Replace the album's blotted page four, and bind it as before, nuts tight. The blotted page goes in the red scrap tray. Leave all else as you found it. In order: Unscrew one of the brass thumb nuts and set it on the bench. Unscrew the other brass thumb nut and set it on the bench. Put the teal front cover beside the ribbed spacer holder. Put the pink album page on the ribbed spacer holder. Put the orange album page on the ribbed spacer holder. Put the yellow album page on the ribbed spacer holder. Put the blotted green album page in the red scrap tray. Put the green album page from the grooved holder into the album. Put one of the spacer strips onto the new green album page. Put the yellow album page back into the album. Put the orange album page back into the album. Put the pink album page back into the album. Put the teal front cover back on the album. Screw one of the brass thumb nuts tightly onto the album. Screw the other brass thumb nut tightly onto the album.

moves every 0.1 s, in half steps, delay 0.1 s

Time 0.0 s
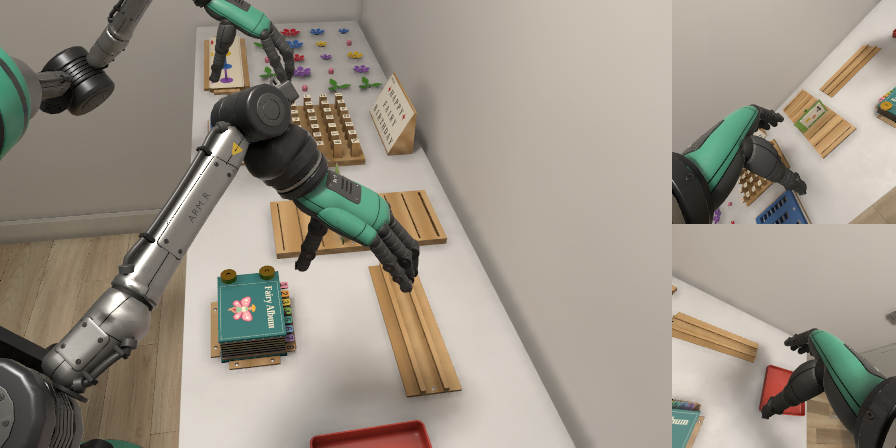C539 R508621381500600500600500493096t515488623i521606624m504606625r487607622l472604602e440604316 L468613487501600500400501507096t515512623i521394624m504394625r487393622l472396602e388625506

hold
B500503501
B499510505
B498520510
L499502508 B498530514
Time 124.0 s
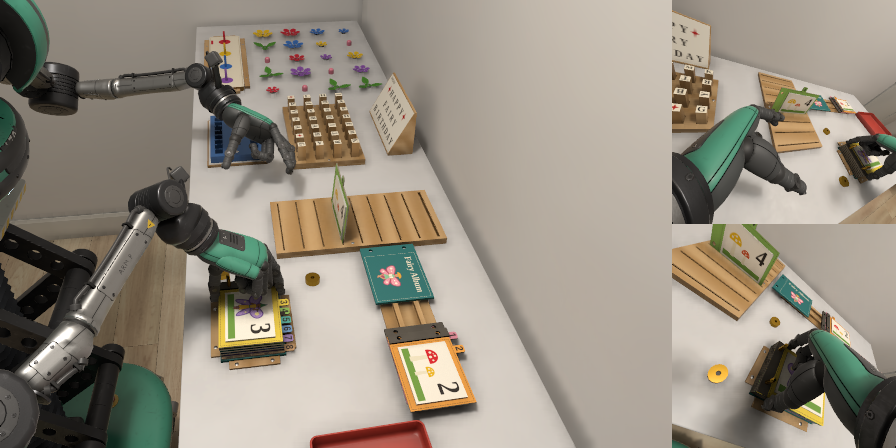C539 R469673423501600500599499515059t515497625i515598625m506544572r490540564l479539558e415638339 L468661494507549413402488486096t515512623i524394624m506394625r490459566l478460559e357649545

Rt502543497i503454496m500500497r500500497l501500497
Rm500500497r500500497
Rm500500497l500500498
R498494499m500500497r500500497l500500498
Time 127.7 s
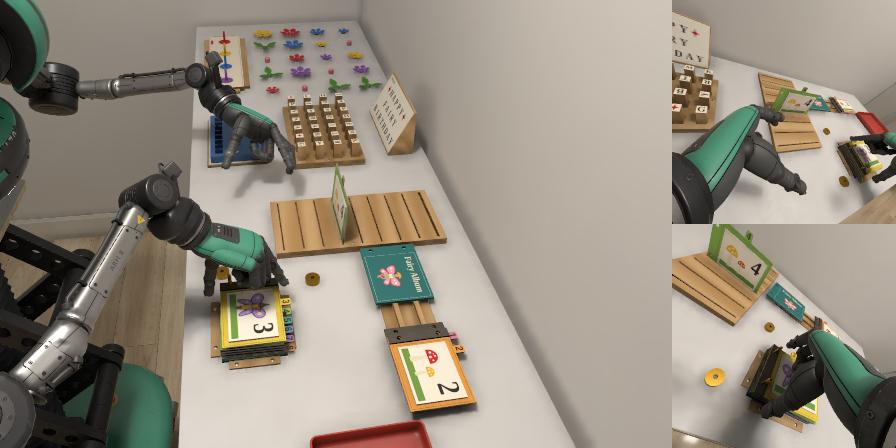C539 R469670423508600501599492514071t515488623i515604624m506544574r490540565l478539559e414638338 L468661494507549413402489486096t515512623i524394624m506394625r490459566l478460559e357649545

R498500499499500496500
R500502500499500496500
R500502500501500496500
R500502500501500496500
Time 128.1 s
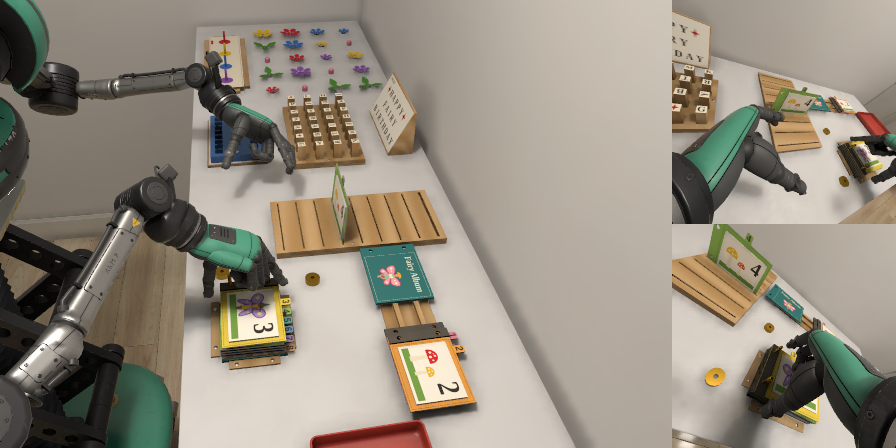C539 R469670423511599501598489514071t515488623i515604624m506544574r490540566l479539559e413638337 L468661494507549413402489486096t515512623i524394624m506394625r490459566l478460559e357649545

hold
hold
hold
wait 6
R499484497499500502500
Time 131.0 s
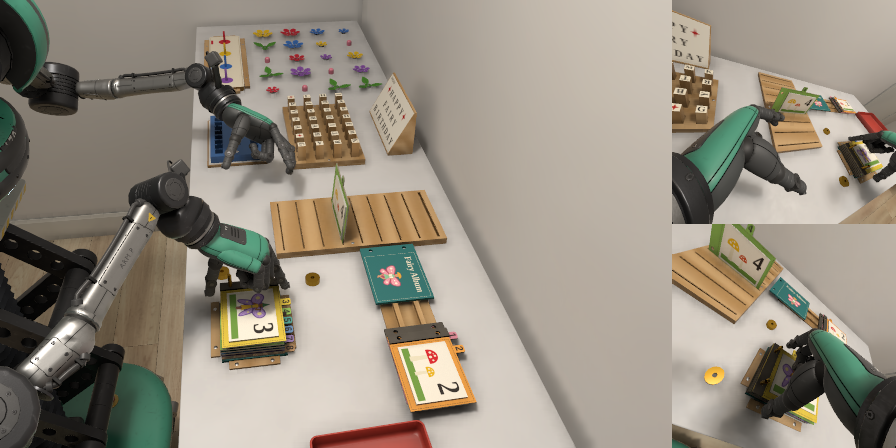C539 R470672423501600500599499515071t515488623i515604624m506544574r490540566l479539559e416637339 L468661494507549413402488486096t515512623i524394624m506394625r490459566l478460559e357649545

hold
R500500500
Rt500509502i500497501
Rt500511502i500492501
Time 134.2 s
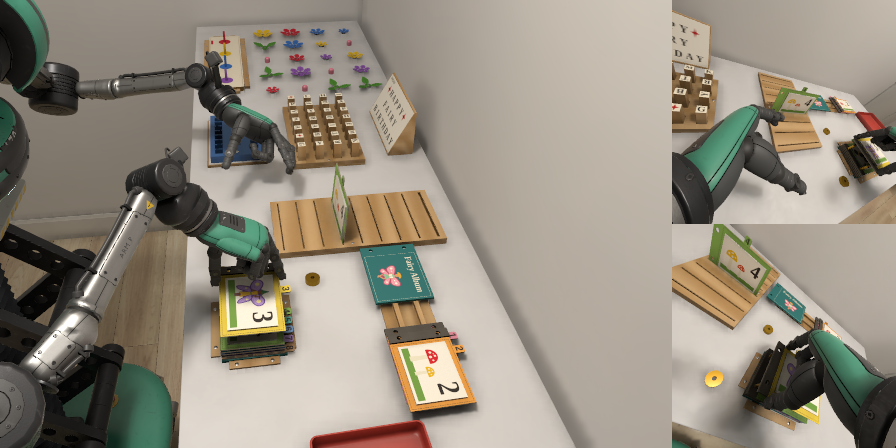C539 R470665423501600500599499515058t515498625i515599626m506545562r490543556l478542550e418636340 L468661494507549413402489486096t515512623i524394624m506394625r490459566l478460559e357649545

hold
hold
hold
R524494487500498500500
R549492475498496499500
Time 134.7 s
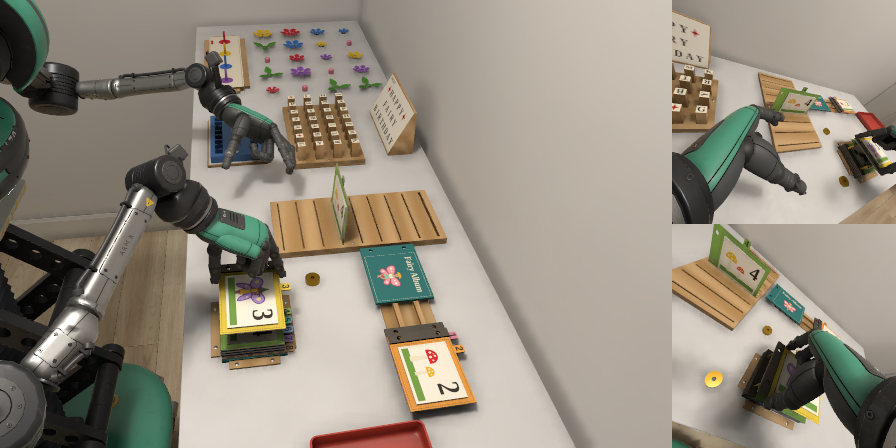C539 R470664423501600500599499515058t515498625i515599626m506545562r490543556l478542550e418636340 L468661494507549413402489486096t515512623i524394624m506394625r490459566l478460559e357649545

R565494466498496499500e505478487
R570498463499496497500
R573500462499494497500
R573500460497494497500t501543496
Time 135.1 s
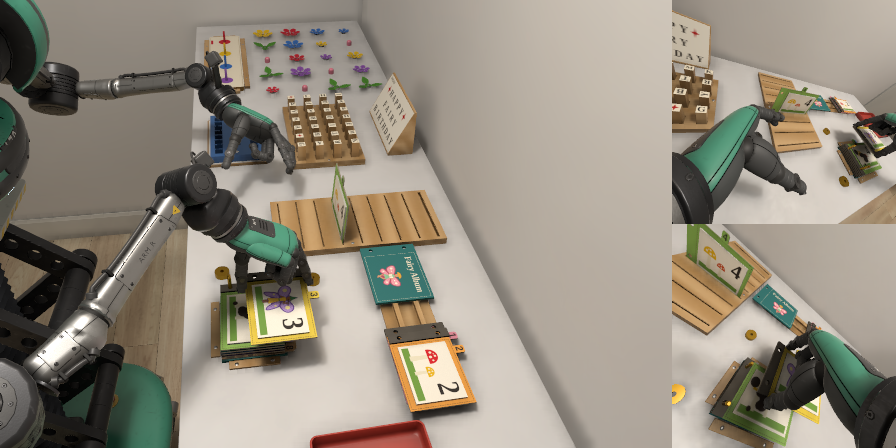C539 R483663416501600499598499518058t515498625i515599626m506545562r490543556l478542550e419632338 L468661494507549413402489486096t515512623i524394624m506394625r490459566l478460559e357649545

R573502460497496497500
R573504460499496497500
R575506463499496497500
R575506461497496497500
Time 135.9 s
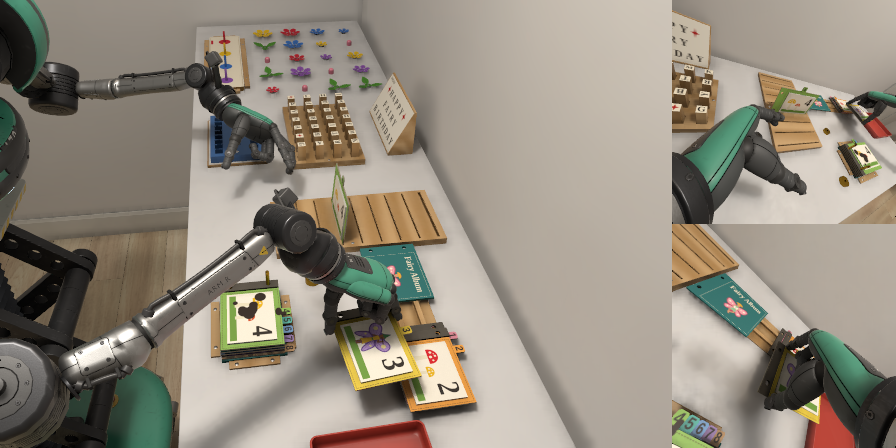C539 R517665398504600495596497526058t515498625i515599626m506545562r490543556l478542550e426628343 L468661494507549413402489485096t515512623i524394624m506394625r490459566l478460559e357649545

R575504463497494497500e530484530
R572508464497494497500e531482532
R557524471
R539542480499498497500
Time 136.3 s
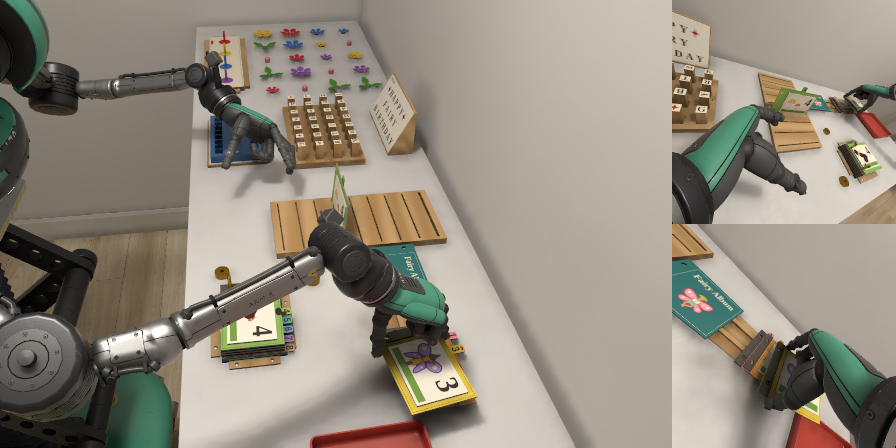C539 R532666391505600494595497530058t515498625i515599626m506545562r490543556l478542550e431625348 L468661494507549413402489485096t515512623i524394624m506394625r490459566l478460559e357649545

R519542490
R505532498
R498516499
R497506501t501533499i502466501
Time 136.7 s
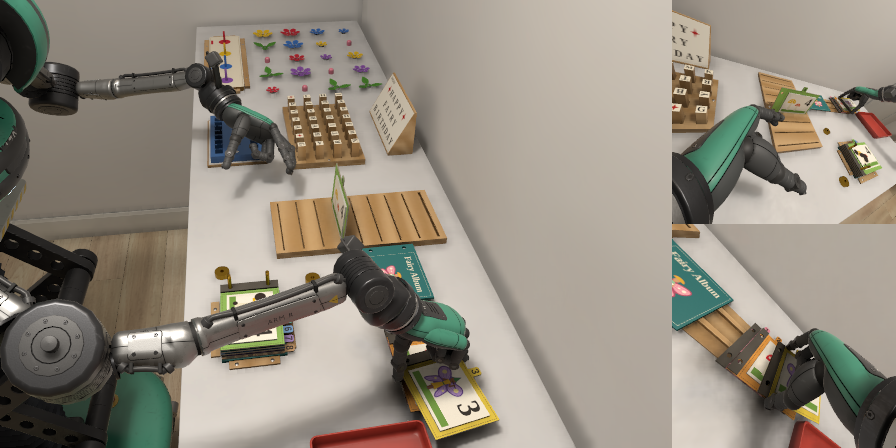C539 R537674388506600494595496531059t515498625i515598626m506545562r490543556l478542550e433627353 L468661494507549413402489486096t515512623i524394624m506394625r490459566l478460559e357649545

Rt500511501i500489502
Rt500499500i500501500
Rt500499500i500501500
Rt500499501i500501500
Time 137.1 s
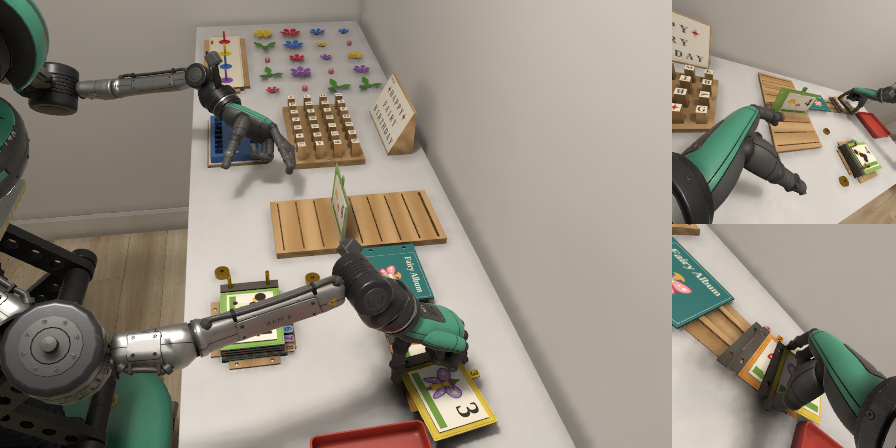C539 R537674388506600494595496531062t514496624i514600625m506545562r490543556l478542550e433627353 L468661494507549413402489486096t515512623i524394624m506394625r490459566l478460559e357649545

Rt500499501i500501500
Rt501495499i501503499m500499502r500499501l500499501
Rt501493498i501504499m500499506r500499502l501497503
Ri501505498m500498507r500498506l500499504
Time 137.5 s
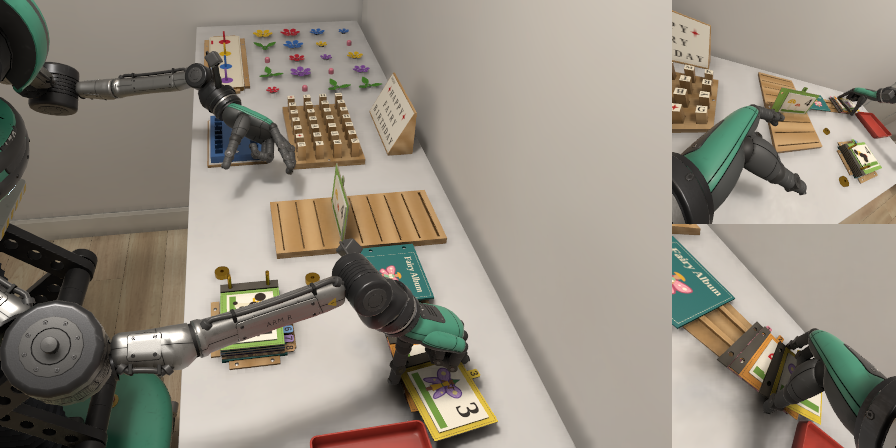C539 R537675388506600494595496531067t515492624i515602625m506544563r490542556l478542551e433627353 L468661494507549413402489486096t515512623i524394624m506394625r490459566l478460559e357649545

Rt500497499i500504499m500499507r500499504l501498504
Rm500500506l501499505
Rr500498503l501499504
Rr500498503l500500504
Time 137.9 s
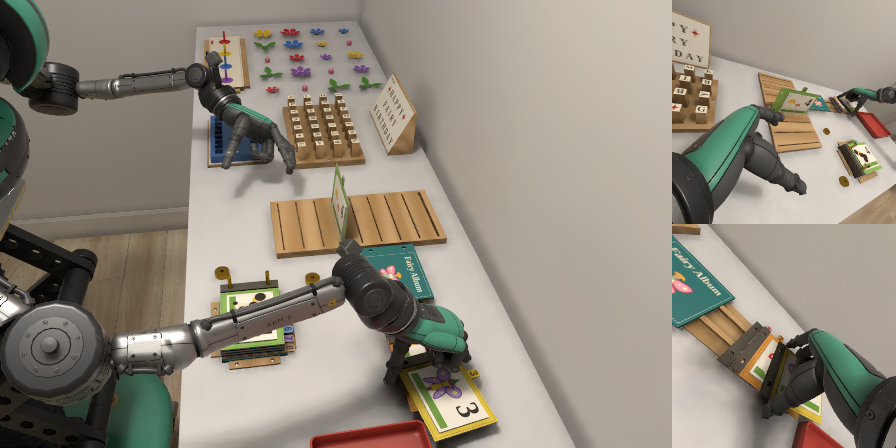C539 R537675388506600494595496531072t515488623i515606624m506543572r490541561l479539556e433627353 L468661494507549413402489486096t515512623i524394624m506394625r490459566l478460559e357649545

Rm500500501r500499503l500500502
Rm500500501r500500502
hold
Rr500501501
Rr500501501
Rr500501501
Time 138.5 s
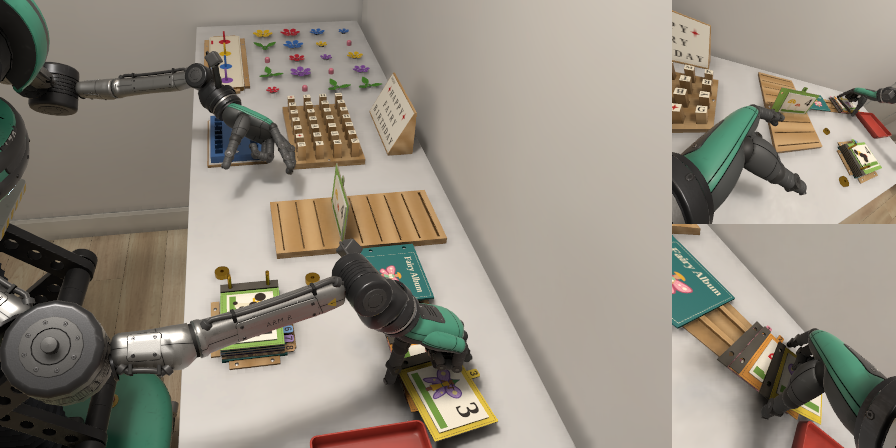C539 R537675388506600494595496531072t515487623i515606624m506543574r490540565l479539559e433627353 L468661494507549413402489486096t515512623i524394624m506394625r490459566l478460559e357649545

hold
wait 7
R500470500
R496442501
R476430508504502501500
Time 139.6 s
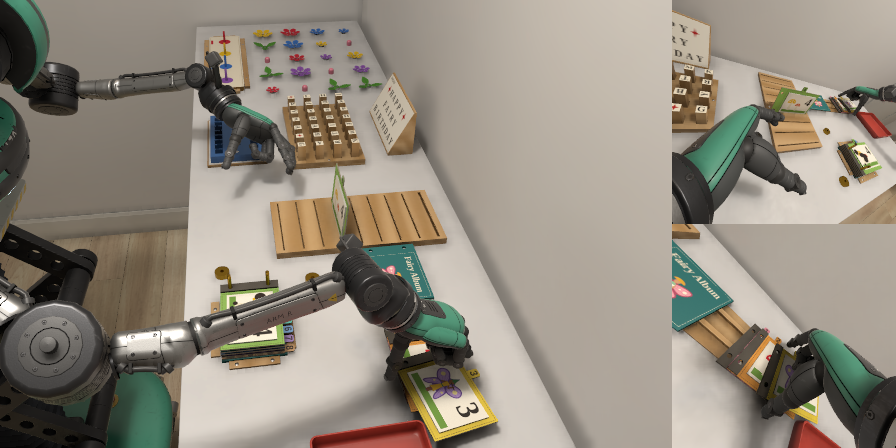C539 R537669388506600494595496531072t515487623i515606624m506543574r490540566l479539559e433626351 L468661494507549413402488486096t515512623i524394624m506394625r490459566l478460559e357649545

R453440519508504503500
R429464528511504506500
R410488534513504507500
R403500535515506505500e453510447
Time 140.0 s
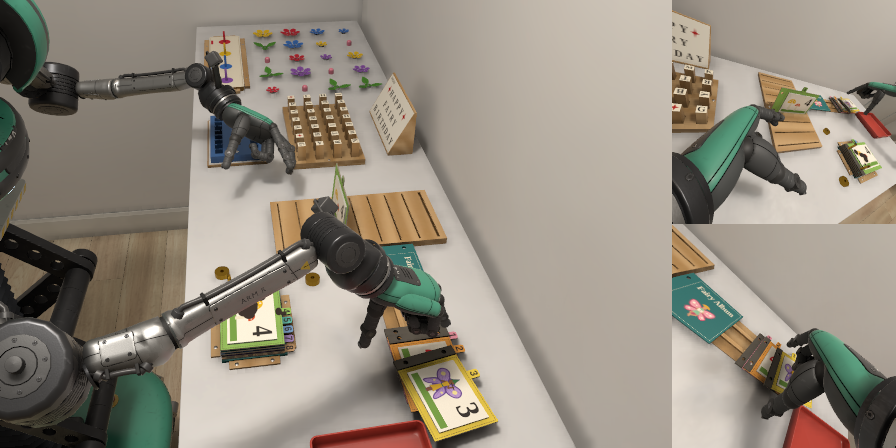C539 R522660394504600501596496528072t515487623i515606624m506543574r490540566l479539559e426626342 L468661494507549413402488486096t515512623i524394624m506394625r490459566l478460559e357649545

R402502537514506507500e453506452
R402502537516506508500e457504459
R402504537516506508500
R402502537516506508500
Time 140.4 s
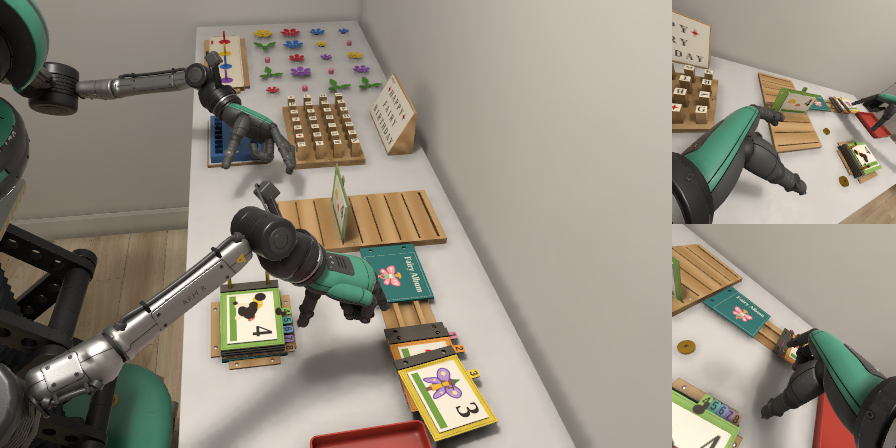C539 R504661401501599510597497523072t515487623i515606624m506543574r490540566l479539559e419627335 L468661494507549413402489486096t515512623i524394624m506394625r490459566l478460559e357649545

R401502539514506507500
R401502539514506507500
R404502538514506507500
R417504532514504507500
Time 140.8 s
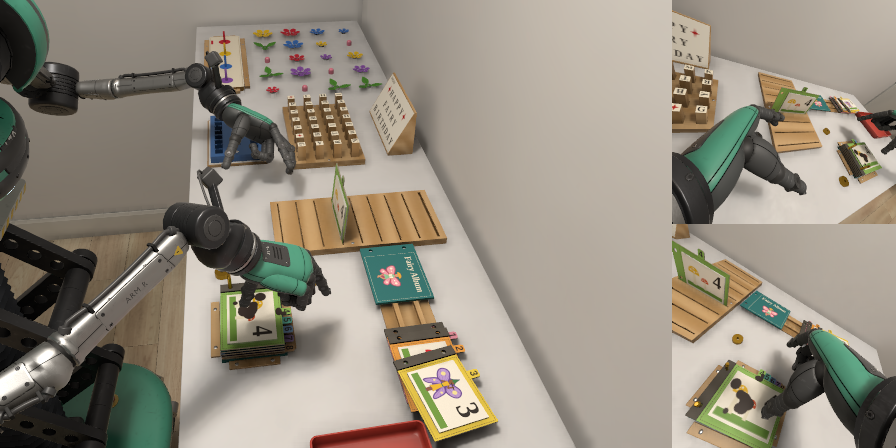C539 R480661411497598522598499518072t515487623i515606624m506543574r490540566l479539559e408628327 L468661494507549413402489486096t515512623i524394624m506394625r490459566l478460559e357649545

R434506525511504504500
R463504514506502502500
hold
R500500500
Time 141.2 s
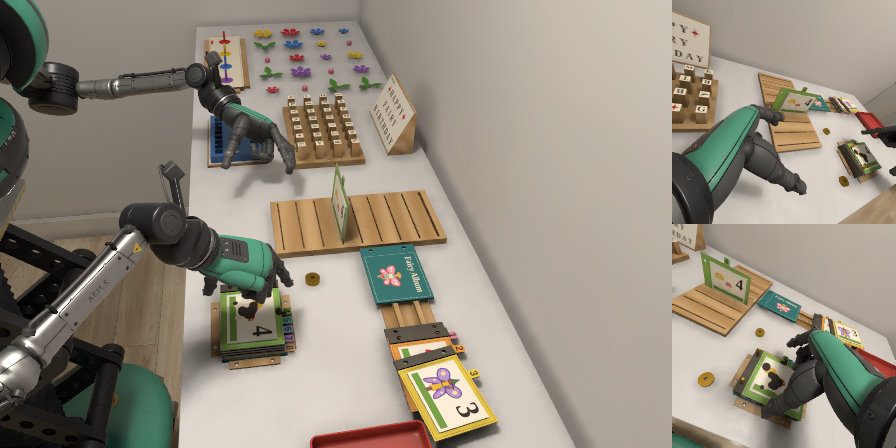C539 R471662414496596527599500516072t515487623i515606624m506543574r490540566l479539559e405627325 L468661494507549413402489486096t515512623i524394624m506394625r490459566l478460559e357649545

hold
hold
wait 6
R499502502
R495518513
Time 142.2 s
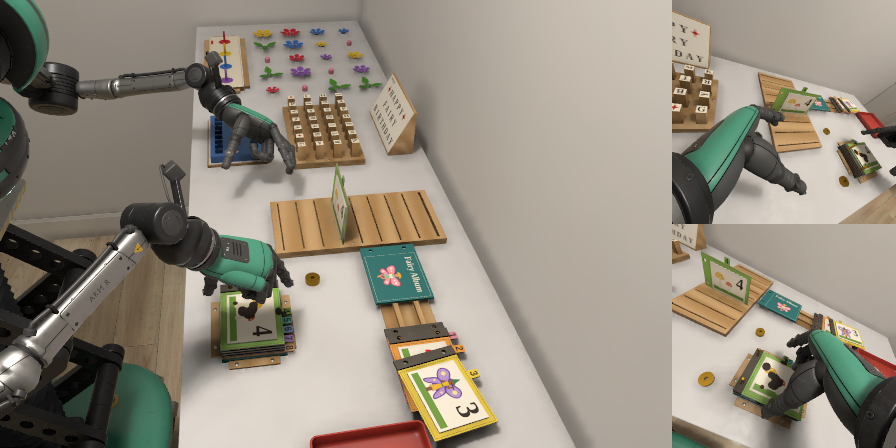C539 R471662414496596527599500516072t515487623i515606624m506543574r490540566l479539559e405628325 L468661494507549413402489486096t515512623i524394624m506394625r490459566l478460559e357649545

R493538525
R493546531502502501500e506526519
R492544529
R495536515501502498500
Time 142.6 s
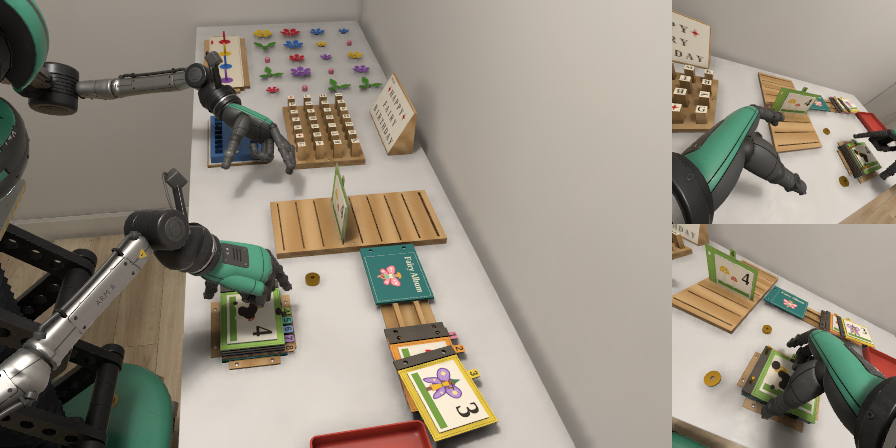C539 R470670420495596528599500516072t515487623i515606624m506543574r490540566l479539559e406633328 L468661494507549413402489486096t515512623i524394624m506394625r490459566l478460559e357649545

R498526506
R500512500
hold
hold
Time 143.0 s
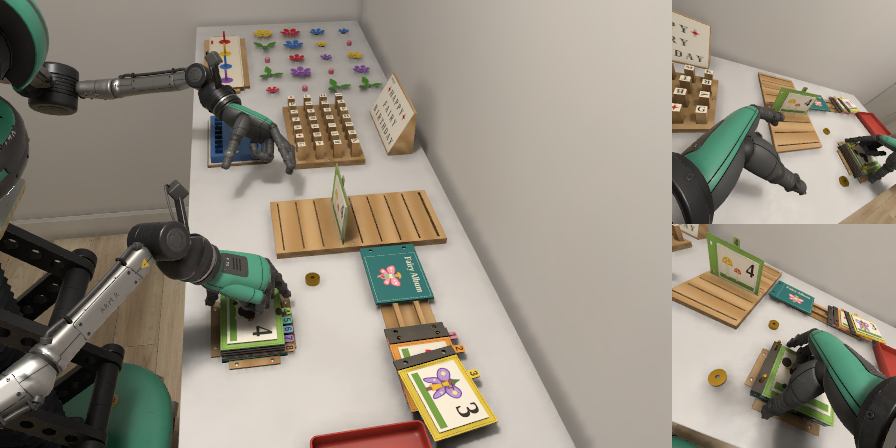C539 R470675421496596528599499515072t515487623i515606624m506543574r490540566l479539559e405634329 L468661494507549413402489486096t515512623i524394624m506394625r490459566l478460559e357649545

Rt500508502i500492502
Rt500510502i500490502
Rt500509501i500491501
Rt500503500i500499500
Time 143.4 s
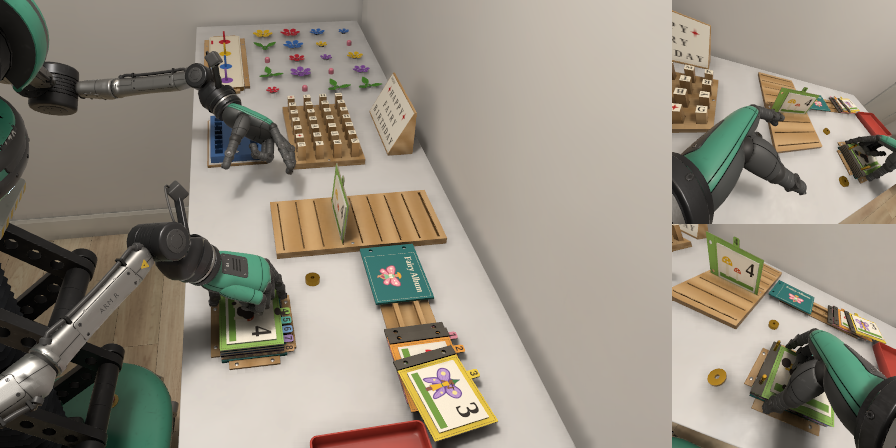C539 R470675421496596528599499515062t515494624i515599625m506543574r490540566l479539559e405634329 L468661494507549413402489486096t515512623i524394624m506394625r490459566l478460559e357649545

Rt500515502i500485502m500500499r500500499l500500499
Rt501531502i501468502m500500497r500500497l501500498
Rt502544499i503455498l501500497
Rm500500497r500500497
Rt502544497i503456496m500500497r500500497l501501497
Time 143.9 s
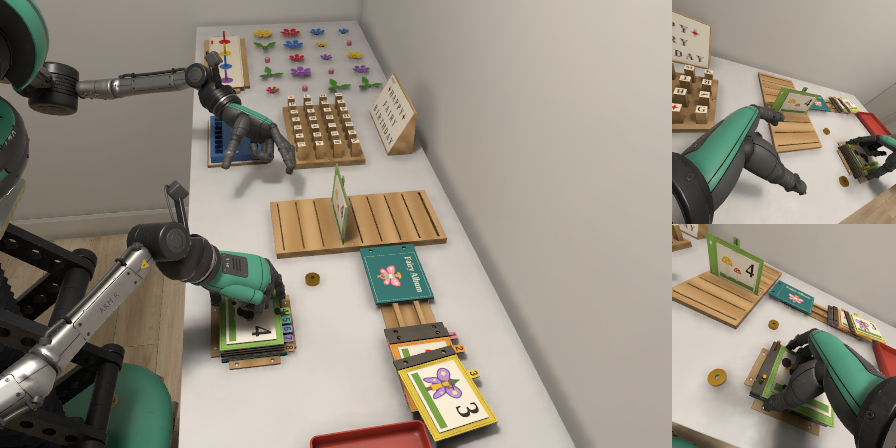C539 R470674421496596528599499515059t515496625i515597626m506543572r490540563l479539557e405634329 L468661494507549413402489486096t515512623i524394624m506394625r490459566l478460559e357649545

R500494500m500500497r500500497
R500488500m500500497r500500497l500500498
R499488502m500500497r500500497l500500498
hold
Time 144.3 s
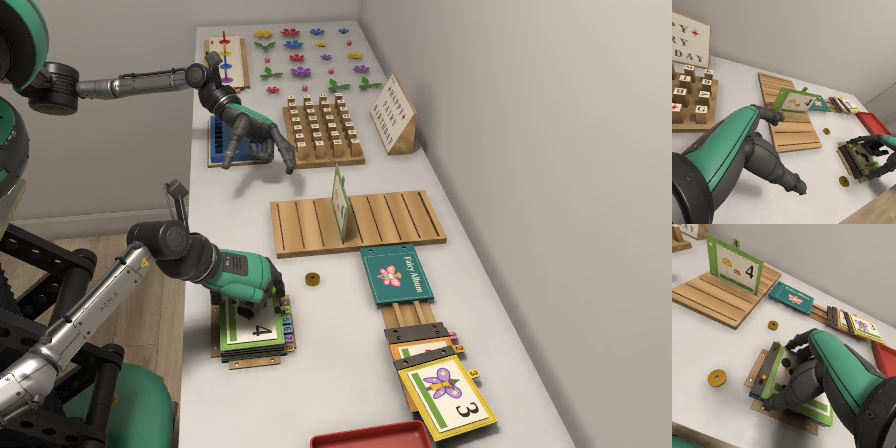C539 R470673421496596528599499515059t515496625i516596626m506544568r490540560l479540554e406634329 L468661494507549413402488486096t515512623i524394624m506394625r490459566l478460559e357649545

Rm500500497r500501498l500501498
hold
hold
Rt503544497m500501498r499501499l500501499
R500496500
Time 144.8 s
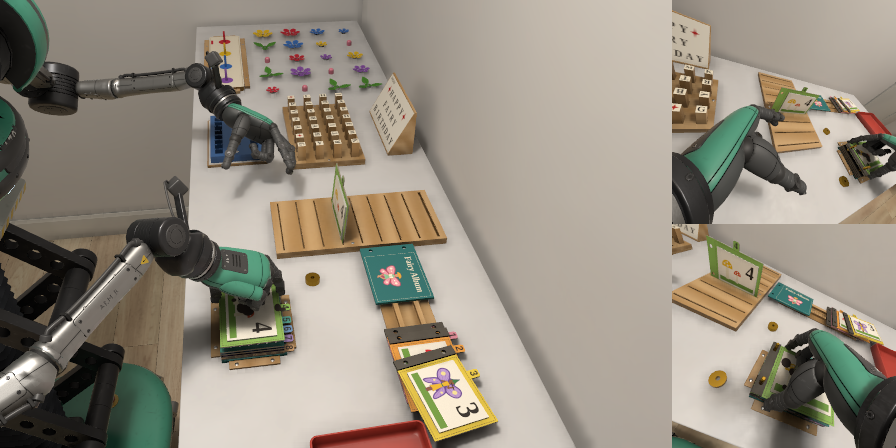C539 R470673421496596528599499515059t515496625i516596626m506544564r490541557l479541552e406634329 L468661494507549413402488486096t515512623i524394624m506394625r490459566l478460559e357649545

R500492500
R500488500i501457496m500501499r500501499
R500486500
R500488500
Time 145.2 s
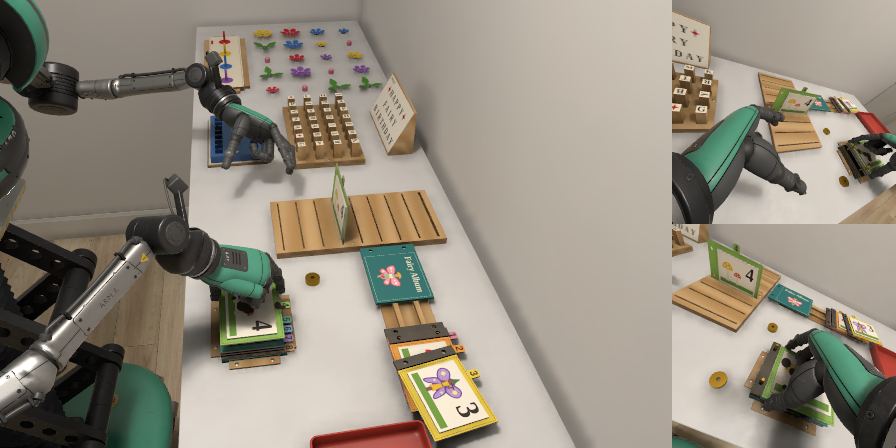C539 R470671421496596528599499515059t515496625i515596625m506545563r490542556l478541551e406633329 L468661494507549413402489486096t515512623i524394624m506394625r490459566l478460559e357649545

hold
hold
hold
R498494499
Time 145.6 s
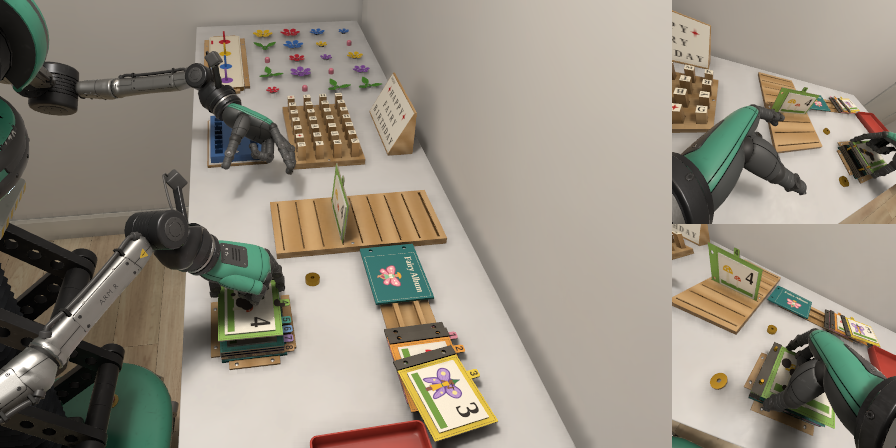C539 R470670421496596528599499515060t515496625i514596625m506545562r490542556l478541551e406633329 L468661494507549413402489486096t515512623i524394624m506394625r490459566l478460559e357649545

R498488499
R500484500
R500484500
hold
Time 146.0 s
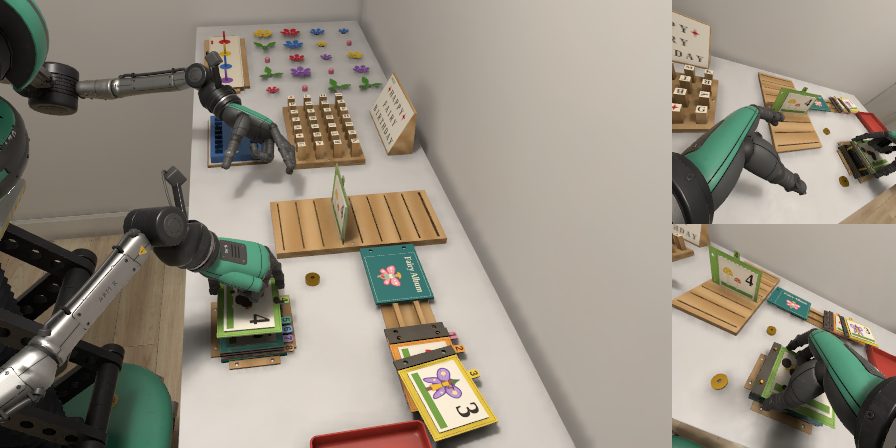C539 R470668421496596528599500515060t516496625i514596625m506545562r490542556l478541551e407633329 L468661494507549413402489486096t515512623i524394624m506394625r490459566l478460559e357649545

R500496500
hold
hold
R500494500t500544497r500501500
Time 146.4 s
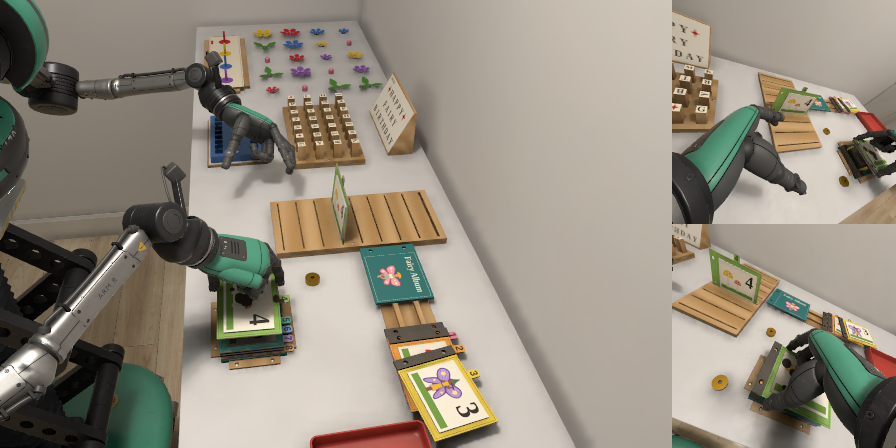C539 R470667421496596528599499515060t516496625i514596625m506545562r490542556l478541551e407633329 L468661494507549413402489486096t515512623i524394624m506394625r490459566l478460559e357649545

R500488500
R500484500
R500486500
R500492500
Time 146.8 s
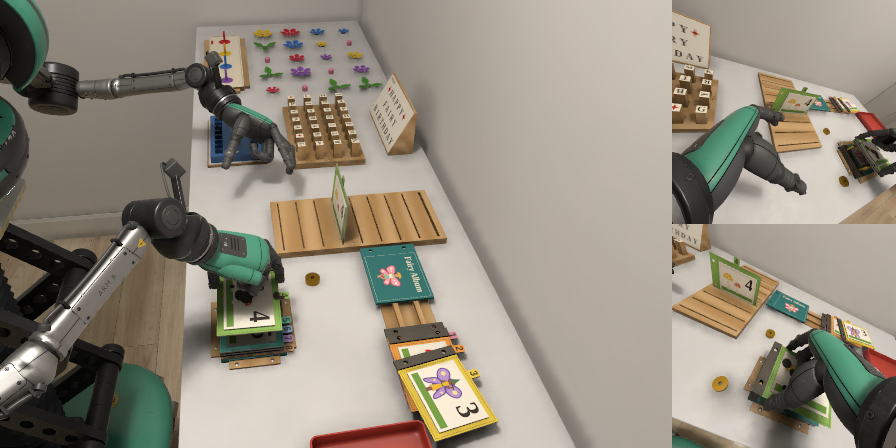C539 R470665421496596528599499515060t515496625i514596625m506545562r490543556l478541551e407632329 L468661494507549413402489486096t515512623i524394624m506394625r490459566l478460559e357649545

hold
hold
R523496495497500501500
R548492490494500500500
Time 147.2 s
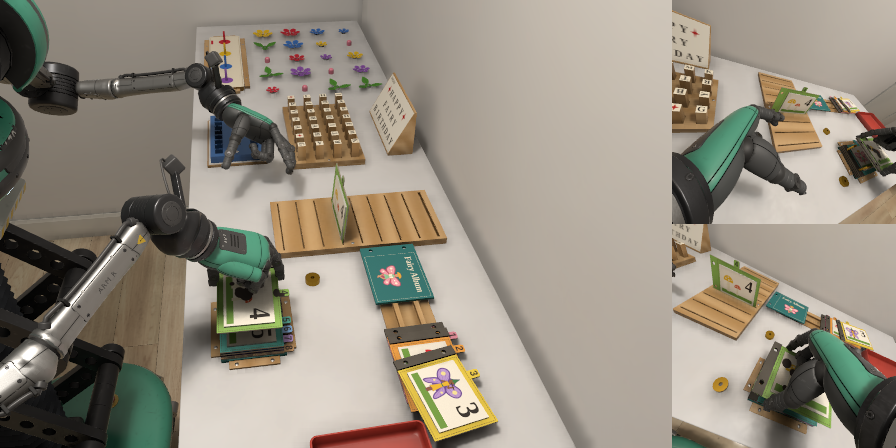C539 R470664421496596528599500515060t515496625i514596625m506545562r490543556l478541551e409632330 L468661494507549413402489486096t515512623i524394624m506394625r490459566l478460559e357649545

R567494485492500499500
R578498483492500497500
R583500483492500497500
R583502483490500499500
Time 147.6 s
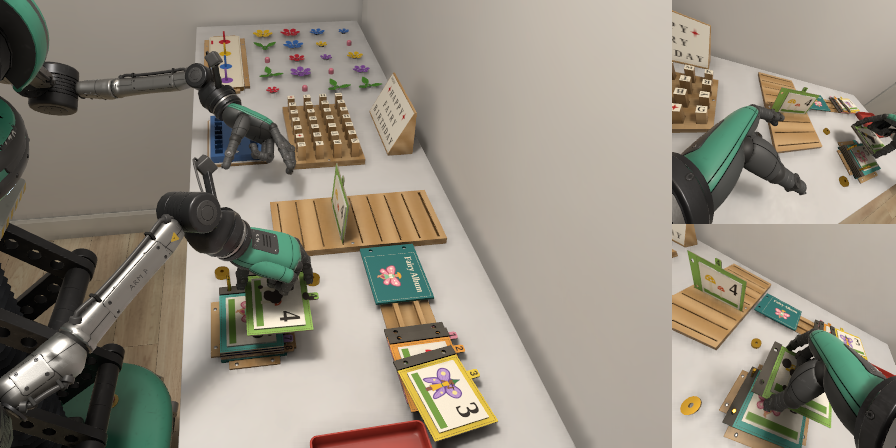C539 R486663418497597522599500515060t515496625i514596625m506545562r490543556l478541551e415632335 L468661494507549413402488485096t515512623i524394624m506394625r490459566l478460559e357649545

R583506483490500499500t499544497i504456497
R583510483491500497500e537492532
R583510483491500497500
R583510483491500497500
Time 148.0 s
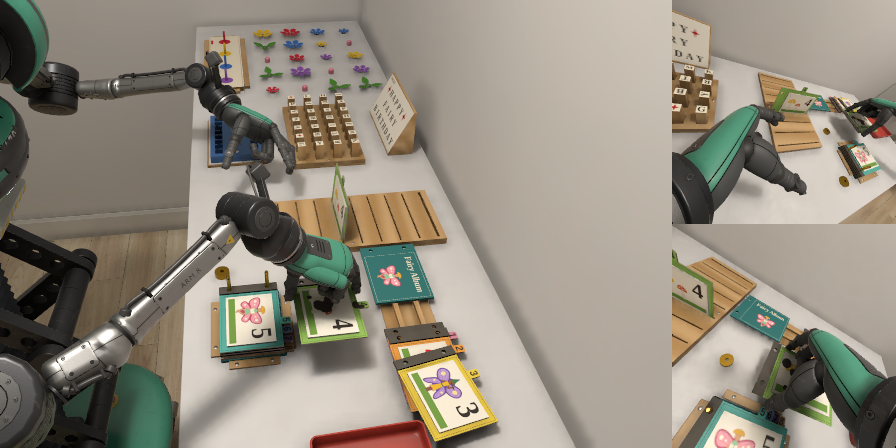C539 R504665414497599515599500516059t512497624i515597626m506545562r490543556l478541551e423631343 L468661494507549413402488485096t515512623i524394624m506394625r490459566l478460559e357649545

R583512483491500497500t504544497
R583512483491502497500
R583512483491502497500
R580512484489500496500
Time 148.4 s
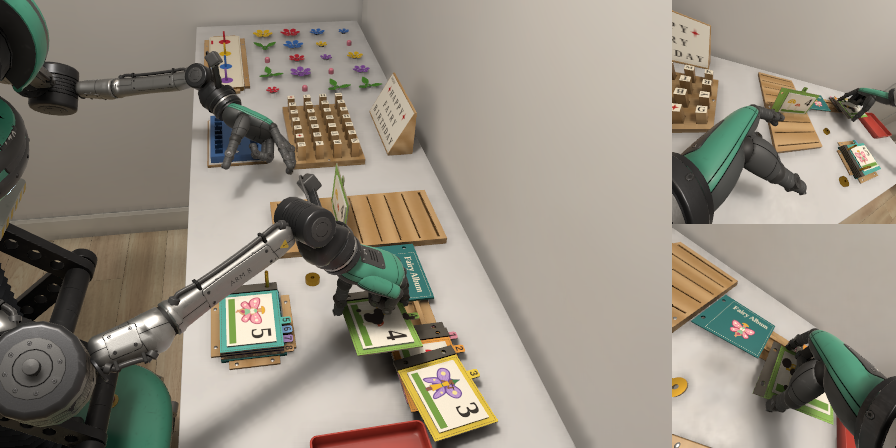C539 R522667410498600509599501515059t512497624i516597626m506545562r490543556l478541551e431629353 L468661494507549413402489485096t515512623i524394624m506394625r490459566l478460559e357649545

R563518489482500496500t505544497
R542522496475500493500
R520524503469500493500
R506520508465500492500
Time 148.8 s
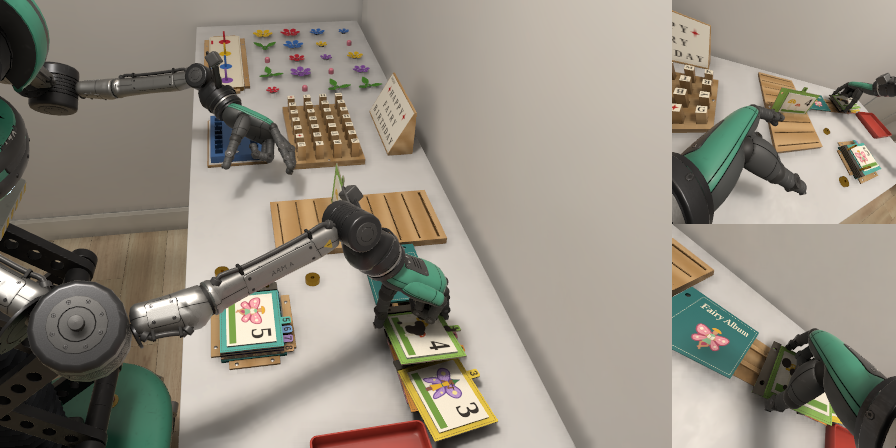C539 R534671407501600494599500516059t514497625i516597626m506545562r490543556l478541551e437627363 L468661494507549413402488485096t515512623i524394624m506394625r490459566l478460559e357649545

R499510510467500492500
R497500508472500494500
R498496506473500497500
R499496508473500497500
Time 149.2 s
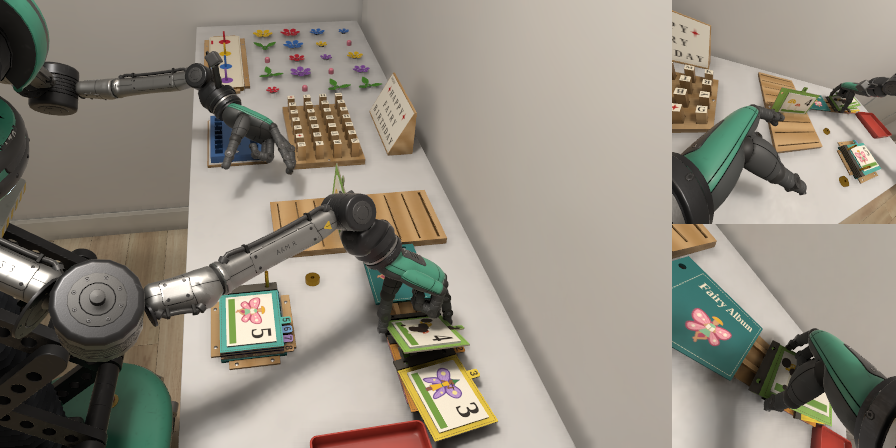C539 R534673408505596471599500516059t515497625i516597626m506545562r490543556l478541551e439626369 L468661494507549413402489486096t515512623i524394624m506394625r490459566l478460559e357649545

R499496508474500495500
R497496508476500496500
R498496506484500497500
hold
